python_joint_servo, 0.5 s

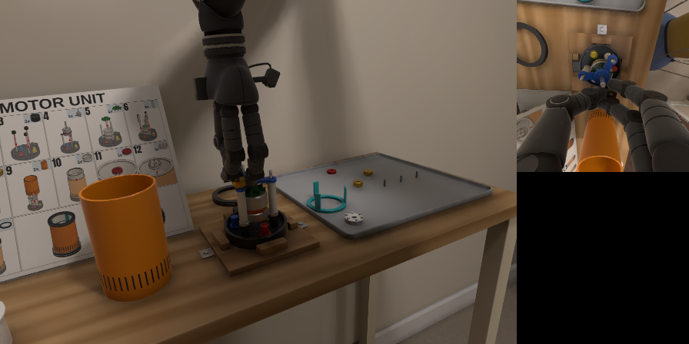R joints 94 21 -116 122 -67 -9 29, 551 -23 132, -1 -1 -100, -94 35 0, 0, tips 0 -5 173, 15 17 177, -15 -7 170. Torso joints 896. Base. Camera 163 308 307, 68 -66 -32, -71 -70 -7
arm.servo_j([1.640, 0.365, -2.024, 2.126, -1.177, -0.163, 0.500])
arm.gripper.move(0.000)
arm.move_thumb(0.000, -0.005, 0.173)
arm.move_index(0.015, 0.017, 0.177)
arm.move_middle(-0.015, -0.007, 0.170)
torso.move(0.896)
base.move(0.000, 0.000, 0.000)

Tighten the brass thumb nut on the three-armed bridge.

arm.servo_j([1.635, 0.368, -2.014, 2.129, -1.184, -0.161, 0.752])
arm.move_thumb(0.000, 0.021, 0.158)
arm.move_index(0.015, -0.005, 0.167)
arm.move_middle(-0.015, -0.014, 0.166)
torso.move(0.893)
